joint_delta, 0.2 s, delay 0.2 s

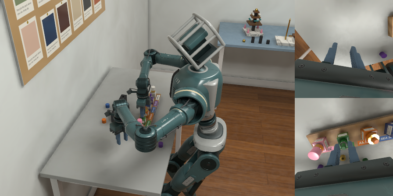R joints 85 23 -94 119 -97 87 96, 327 -33 92, 0 0 -100, 1 -100 0, 22. L joints 100 68 -102 126 -89 86 -158, 361 269 134, 0 0 -100, -57 -82 0, 35. Torso joints 391. Base. Camera -51 1496 1208, 19 -82 -54, -98 -22 0

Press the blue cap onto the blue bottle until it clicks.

R512500514504519511501519 L500501500501500500500500 B500500500
